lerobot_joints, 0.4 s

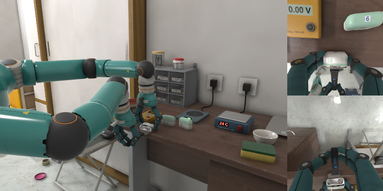R joints 110 33 -63 87 74 -83 -63, 566 74 -8, 16 23 -96, -75 66 3, 13, tips 0 -17 145, 12 13 146, -12 14 146. L joints 116 51 -70 72 -96 93 2, 651 164 19, 6 6 -100, 71 -70 0, 54, tips 0 37 145, 12 -33 146, -12 -34 146. Torso joints 272. Camera 536 -670 365, 11 96 -25, 99 -11 0
{"right_j1.pos": 110.5, "right_j2.pos": 33.2, "right_j3.pos": -63.0, "right_j4.pos": 86.7, "right_j5.pos": 73.5, "right_j6.pos": -82.7, "right_j7.pos": -62.7, "right_grip.pos": 11, "right_thumb_x.pos": 0.0, "right_thumb_y.pos": -16.8, "right_thumb_z.pos": 144.8, "right_index_x.pos": 11.5, "right_index_y.pos": 13.2, "right_index_z.pos": 146.2, "right_middle_x.pos": -11.5, "right_middle_y.pos": 14.2, "right_middle_z.pos": 146.2, "left_j1.pos": 116.2, "left_j2.pos": 51.2, "left_j3.pos": -70.0, "left_j4.pos": 71.9, "left_j5.pos": -95.7, "left_j6.pos": 93.5, "left_j7.pos": 1.5, "left_grip.pos": 42, "left_thumb_x.pos": 0.0, "left_thumb_y.pos": 37.0, "left_thumb_z.pos": 145.0, "left_index_x.pos": 11.5, "left_index_y.pos": -32.9, "left_index_z.pos": 146.4, "left_middle_x.pos": -11.5, "left_middle_y.pos": -34.2, "left_middle_z.pos": 146.3, "t1.pos": 272.1}

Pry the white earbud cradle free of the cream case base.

{"right_j1.pos": 113.6, "right_j2.pos": 30.3, "right_j3.pos": -63.1, "right_j4.pos": 80.3, "right_j5.pos": 77.6, "right_j6.pos": -87.6, "right_j7.pos": -65.3, "right_grip.pos": 0, "right_thumb_x.pos": 0.0, "right_thumb_y.pos": 8.5, "right_thumb_z.pos": 132.6, "right_index_x.pos": 11.5, "right_index_y.pos": -7.6, "right_index_z.pos": 136.4, "right_middle_x.pos": -11.5, "right_middle_y.pos": -7.5, "right_middle_z.pos": 135.6, "left_j1.pos": 116.2, "left_j2.pos": 51.3, "left_j3.pos": -69.9, "left_j4.pos": 71.8, "left_j5.pos": -95.6, "left_j6.pos": 93.4, "left_j7.pos": 1.3, "left_grip.pos": 31, "left_thumb_x.pos": 0.0, "left_thumb_y.pos": 7.8, "left_thumb_z.pos": 136.3, "left_index_x.pos": 11.5, "left_index_y.pos": -9.4, "left_index_z.pos": 140.6, "left_middle_x.pos": -11.5, "left_middle_y.pos": -10.4, "left_middle_z.pos": 140.4, "t1.pos": 272.0}
